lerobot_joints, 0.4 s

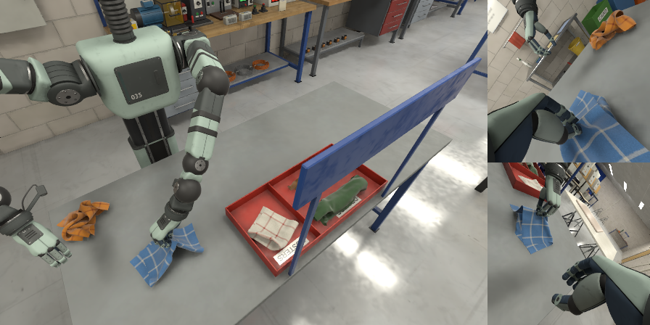R joints 157 52 -29 117 -10 -3 -76, 410 -395 140, 0 1 -100, 92 38 0, 27, tips 13 20 105, 18 59 105, 3 59 105, -11 59 102. L joints 98 -13 37 63 -2 -24 -73, 495 -152 78, 0 -1 -100, -3 100 -1, 0, tips 13 -30 105, 17 -42 105, 5 -42 105, -10 -38 102. Torso joints 835. Base. Camera 922 -155 770, -58 39 -72, 57 82 -1
{"right_j1.pos": 156.6, "right_j2.pos": 52.0, "right_j3.pos": -28.7, "right_j4.pos": 117.3, "right_j5.pos": -9.9, "right_j6.pos": -3.0, "right_j7.pos": -76.1, "right_grip.pos": 33, "right_thumb_x.pos": 12.8, "right_thumb_y.pos": 19.6, "right_thumb_z.pos": 104.5, "right_index_x.pos": 17.5, "right_index_y.pos": 59.0, "right_index_z.pos": 105.3, "right_middle_x.pos": 3.2, "right_middle_y.pos": 59.0, "right_middle_z.pos": 105.4, "right_ring_x.pos": -10.8, "right_ring_y.pos": 59.1, "right_ring_z.pos": 101.7, "left_j1.pos": 98.2, "left_j2.pos": -12.9, "left_j3.pos": 36.6, "left_j4.pos": 63.2, "left_j5.pos": -1.6, "left_j6.pos": -24.4, "left_j7.pos": -72.9, "left_grip.pos": 0, "left_thumb_x.pos": 12.8, "left_thumb_y.pos": -30.3, "left_thumb_z.pos": 104.9, "left_index_x.pos": 17.5, "left_index_y.pos": -41.6, "left_index_z.pos": 105.2, "left_middle_x.pos": 5.0, "left_middle_y.pos": -41.8, "left_middle_z.pos": 105.0, "left_ring_x.pos": -10.5, "left_ring_y.pos": -38.3, "left_ring_z.pos": 102.4, "t1.pos": 835.4, "forward.pos": 0.0, "left.pos": 0.0, "turn_left.pos": 0.0}

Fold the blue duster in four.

{"right_j1.pos": 156.6, "right_j2.pos": 52.0, "right_j3.pos": -28.8, "right_j4.pos": 117.3, "right_j5.pos": -9.9, "right_j6.pos": -3.0, "right_j7.pos": -76.1, "right_grip.pos": 33, "right_thumb_x.pos": 12.8, "right_thumb_y.pos": 19.7, "right_thumb_z.pos": 104.5, "right_index_x.pos": 17.5, "right_index_y.pos": 58.9, "right_index_z.pos": 105.3, "right_middle_x.pos": 3.3, "right_middle_y.pos": 59.7, "right_middle_z.pos": 105.1, "right_ring_x.pos": -10.8, "right_ring_y.pos": 59.1, "right_ring_z.pos": 101.7, "left_j1.pos": 102.6, "left_j2.pos": -11.8, "left_j3.pos": 38.0, "left_j4.pos": 67.2, "left_j5.pos": -0.8, "left_j6.pos": -24.0, "left_j7.pos": -70.7, "left_grip.pos": 0, "left_thumb_x.pos": 16.6, "left_thumb_y.pos": -59.9, "left_thumb_z.pos": 90.2, "left_index_x.pos": 15.9, "left_index_y.pos": -25.4, "left_index_z.pos": 97.0, "left_middle_x.pos": 4.3, "left_middle_y.pos": -33.4, "left_middle_z.pos": 100.3, "left_ring_x.pos": -10.4, "left_ring_y.pos": -38.6, "left_ring_z.pos": 102.3, "t1.pos": 835.4, "forward.pos": 0.0, "left.pos": -0.1, "turn_left.pos": 0.0}
